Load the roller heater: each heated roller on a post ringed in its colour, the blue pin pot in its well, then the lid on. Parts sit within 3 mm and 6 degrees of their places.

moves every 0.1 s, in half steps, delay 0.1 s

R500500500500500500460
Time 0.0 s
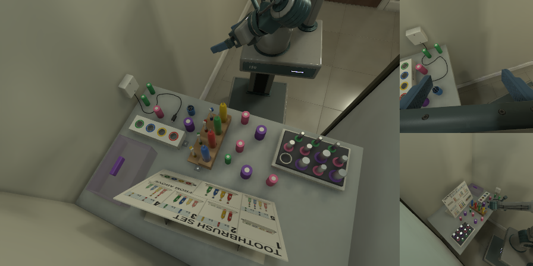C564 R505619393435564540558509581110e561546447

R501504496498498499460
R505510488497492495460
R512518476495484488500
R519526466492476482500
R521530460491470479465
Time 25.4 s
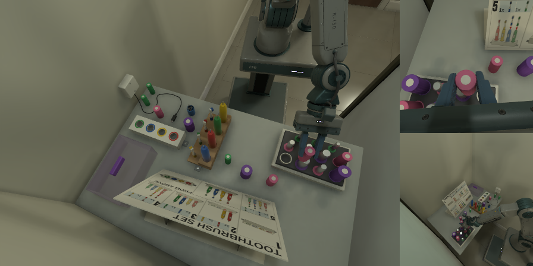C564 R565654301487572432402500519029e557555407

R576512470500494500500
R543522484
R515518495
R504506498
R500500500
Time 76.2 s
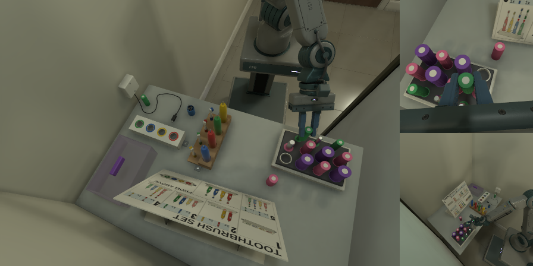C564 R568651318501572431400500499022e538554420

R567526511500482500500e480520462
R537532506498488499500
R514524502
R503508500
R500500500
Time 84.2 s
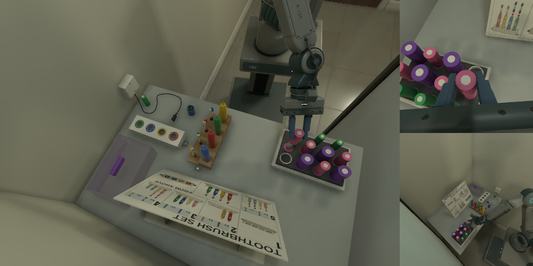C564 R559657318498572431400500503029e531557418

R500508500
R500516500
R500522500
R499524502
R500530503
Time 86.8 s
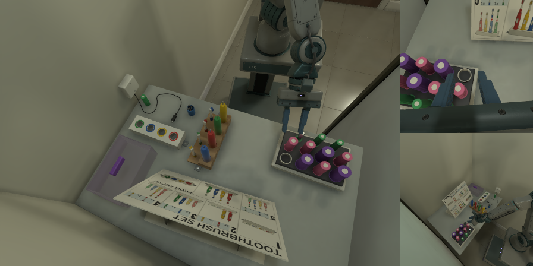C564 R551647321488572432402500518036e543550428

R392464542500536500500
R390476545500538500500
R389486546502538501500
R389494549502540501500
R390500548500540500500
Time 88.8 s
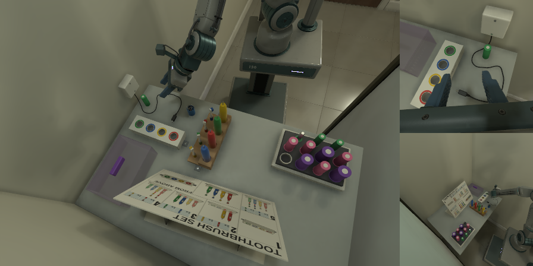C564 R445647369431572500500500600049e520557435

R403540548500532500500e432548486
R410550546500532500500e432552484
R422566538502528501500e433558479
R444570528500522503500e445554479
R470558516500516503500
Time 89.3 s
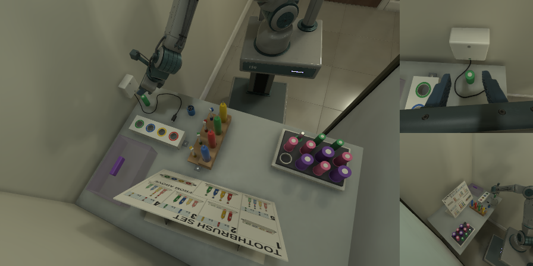C564 R421658381434573520528500596049e502570431

R490534505
R500516500500502500500
hold
hold
hold
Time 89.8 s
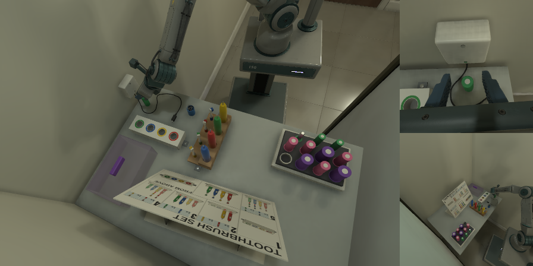C564 R417667383435572525535500594049e497576428

R496510502
R492524503
R490544505
R492556503
R496550502
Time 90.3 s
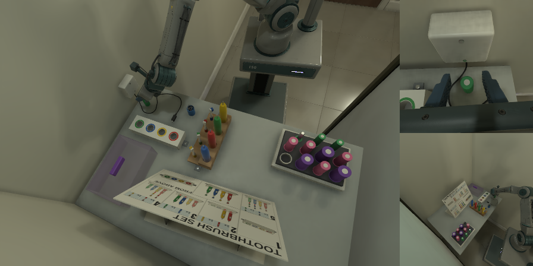C564 R416673384435572525535500594049e495578427

R498536499
R502518501e489512501
hold
hold
hold
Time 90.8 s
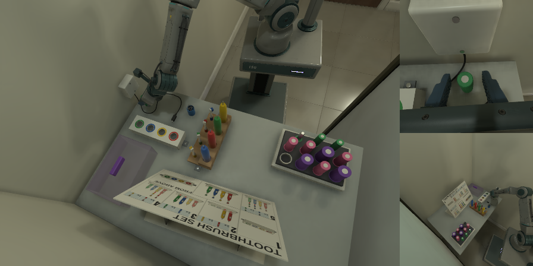C564 R415680384435572525535500594049e492582426

hold
hold
R500500500500500500463
hold
hold
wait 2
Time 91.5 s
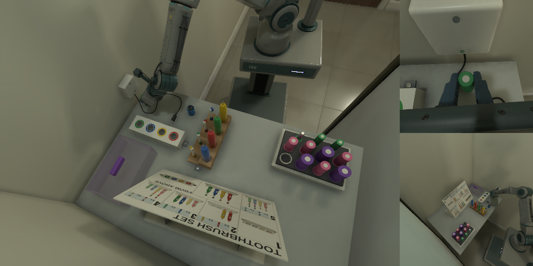C564 R415680384435572525535500594022e492582426

hold
R500488500
R498470499
R503442497502496504500
R510412495504492511500
R525392490505488515500
R541388483505484515500e567434518
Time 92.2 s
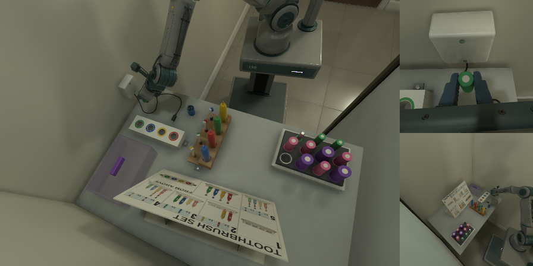C564 R416669384432569524533500595022e497576427

R556398475504482514500e571438519
R569410472504480514500e578440517
R581422467503478515500e583444514
R591432462501474514500
R596444462501472511500
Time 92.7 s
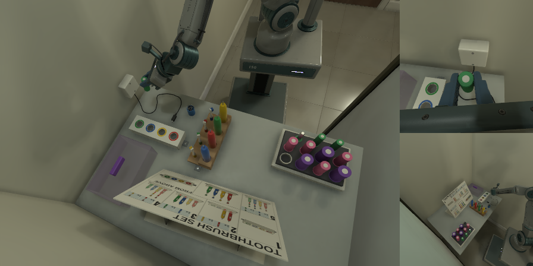C564 R431644377420559513516500599022e516560431

R602452459501470508500
R603460457501470508500
R607466455501466508500
R607472455499464507500
R610476455499462504500
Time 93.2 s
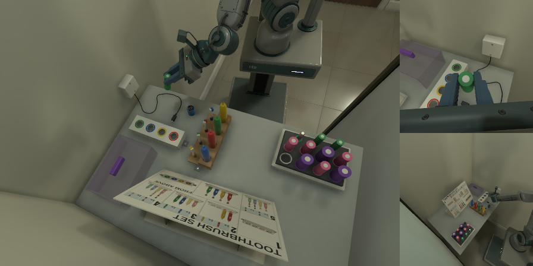C564 R457632367414551491489500599022e539550435

R611480454499462502500
R614484453499462502500
R614488453500460500500
R612492456500458500500
R610494458500458497500
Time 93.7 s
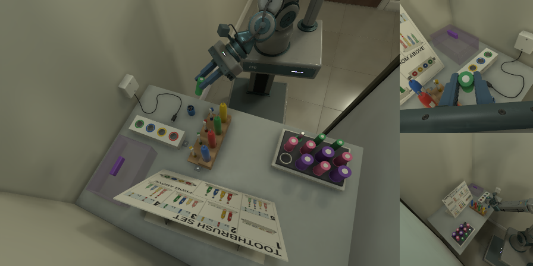C564 R486627355421548462456500590022e561546441

R610496458501460496500e567502523
R608498458504460495500
R606502460504458495500
R608504461505458494500
R606508462507460492500
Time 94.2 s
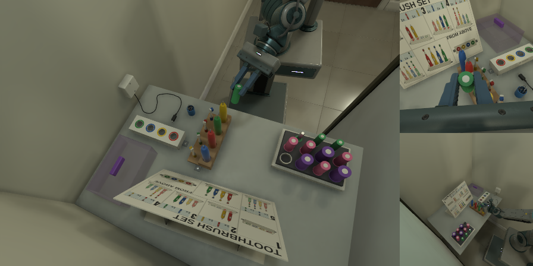C564 R515627344441551437427499568022e576546447

R608512461508460494500
R606516462508460494500
R608520464510460495500
R607528465510460495500
R604540465512460495500
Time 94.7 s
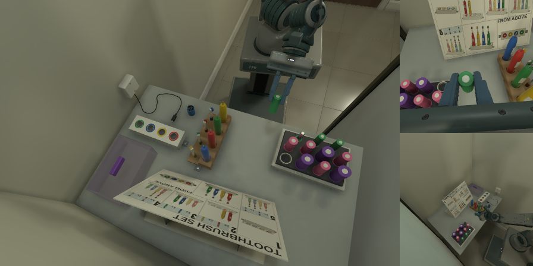C564 R542630335468559425408500539022e577546449

R601552469514460496500
R590568472514462496500
R575586480515464497500e388514409
R551586486513470498500e388524409
R526568494510478498500
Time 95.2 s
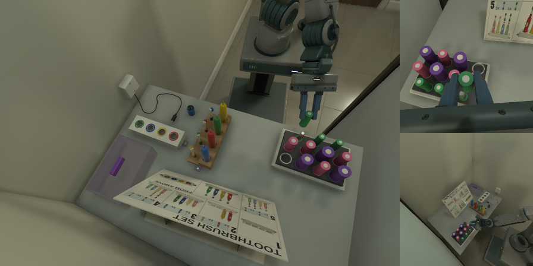C564 R566646327495568427400499506022e557547434

R513542500506486500500
R503518503503494500500
hold
hold
hold
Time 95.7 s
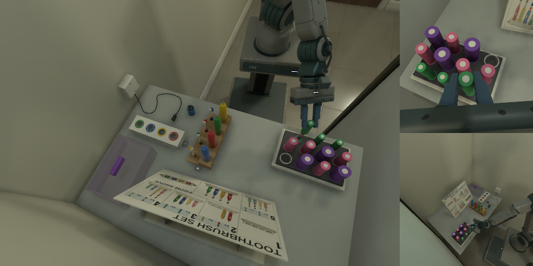C564 R570656326504572431400500495022e545551424

R498510499
R498518499
R498524499
R500524500
R500530500
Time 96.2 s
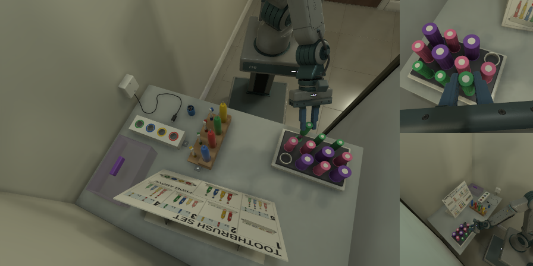C564 R570660326504572431400500495022e541553421

R498538499
R500546500
R500548500
R502536501
R500520500
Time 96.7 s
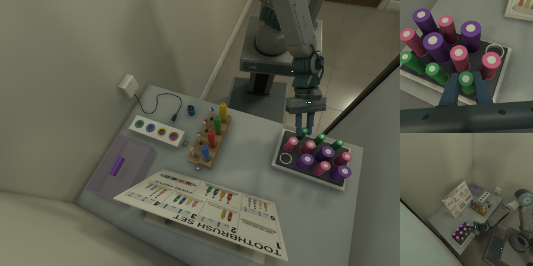C564 R570670326504572431400500495022e531560411

R502508501
R500502500
hold
hold
R500500500500500500500
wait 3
R500500500500500500510
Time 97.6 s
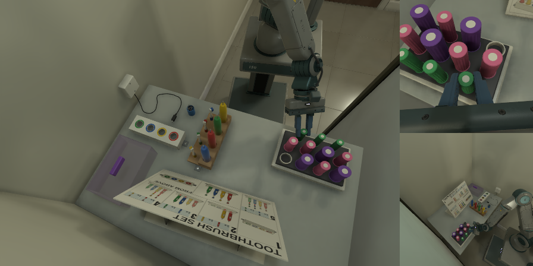C564 R570671326504572430400500495022e529562408

R500502500500500500507
hold
R500502500
R500494500
R500476500
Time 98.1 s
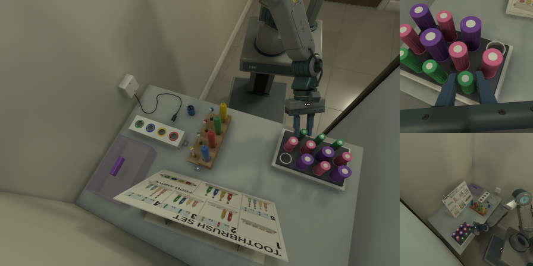C564 R570672326504572430400500495029e528562408

R496450502503500500500
R488424505506498500500
R482420508507496501500
R481444510507496501500
R479472509506496500500
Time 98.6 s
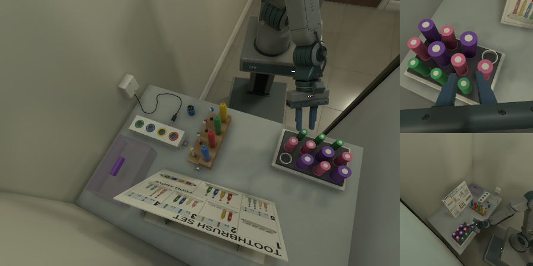C564 R568658327504574433400500494029e543551423

R477488509506498500500
R477488509
R482486508503498500500e539492516
R477488509504498501500e539494516
R479484509504498501500
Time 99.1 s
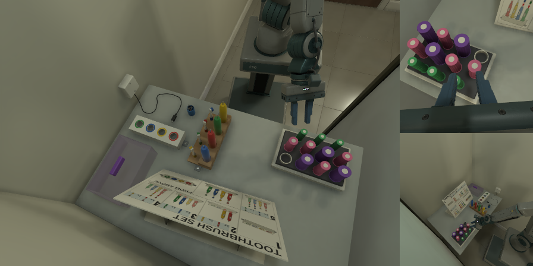C564 R562653330506577436400501492029e555548430

R475486510504500501500
R449480519506504500500
R419474533510506501529
R397468543510512501500
R387472545508518499500
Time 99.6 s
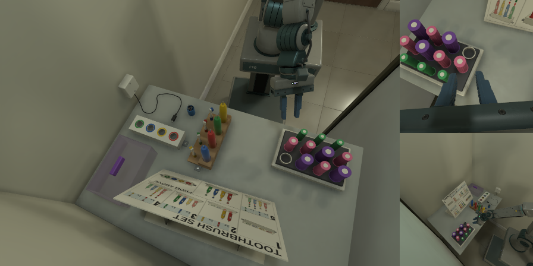C564 R552648334505580440400501493034e560546437

R386474544507524498500
R386474544504528498500
R386474544502532501500
R384476542499536502500
R384480542499538502500
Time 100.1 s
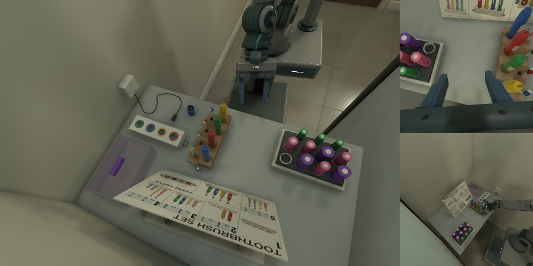C564 R523641346494582444401502514058e561546444

R384484542499540502500
R383494544499540502500
R383504544499540502500
R387522545500538503500
R391540543500536503500
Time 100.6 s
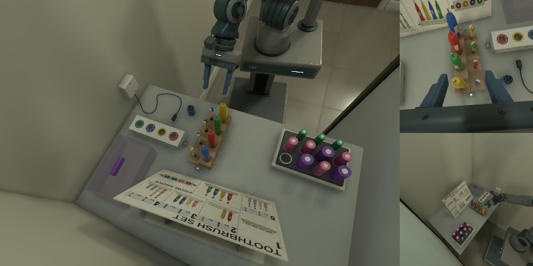C564 R493638357474581448412502547058e558546443

R404562538500534503500
R419584533500530503500
R444600525500526503500
R463608518500524503500
R480594511502518501500
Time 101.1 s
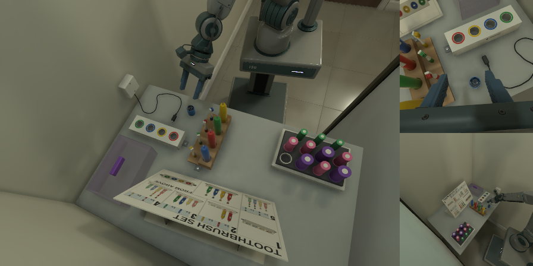C564 R470655366460581457428501570058e544549432

R492570506500510500500
R502538501500504500500
hold
hold
hold
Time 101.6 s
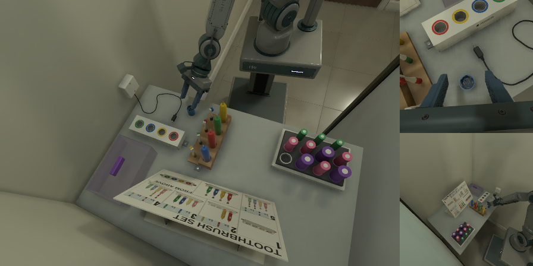C564 R467670367456581462435500576058e531554429

R498514499
R498528499
R498548499e443524501
R500558500e433532501
R500554500e440532499
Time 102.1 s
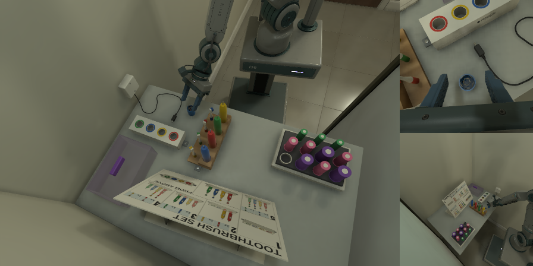C564 R467675367455581462435500576058e525556429

R500540500e459524496
R502520501e479512497
Re492504501
hold
hold
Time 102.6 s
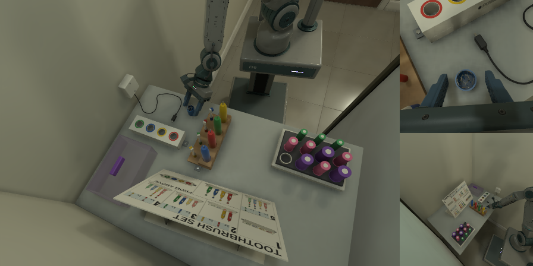C564 R467684367455581462435500576058e515561428

R500500500500502500463
hold
hold
hold
hold
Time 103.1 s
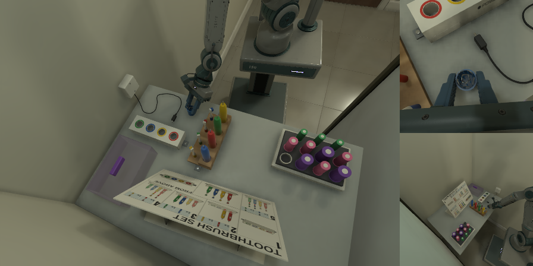C564 R467684367455581462435500576031e515561428

hold
R500496500
R498482499
R500462497499500502500
R503430497495502506500
R504404495492504509500
R511388491491504511500
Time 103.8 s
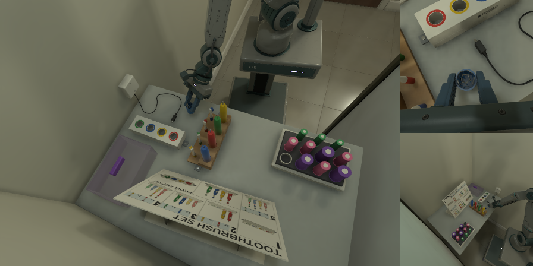C564 R467676367454579461436500577031e522557430

R517388483492502512500
R521406481494502510500
R524424478493500508500
R524438478495500506500
R534438473495498506500
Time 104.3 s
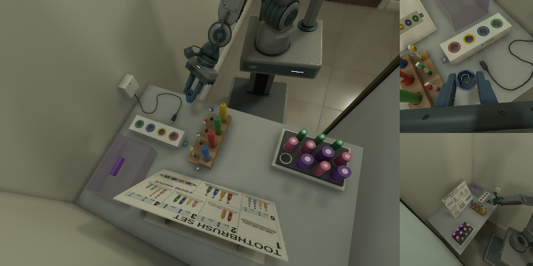C564 R472651363446572457437500578031e547548434

R546438465495498506500
R557440459498496506500
R570446450498494506500
R584456443497492503500
R592468437497490503500
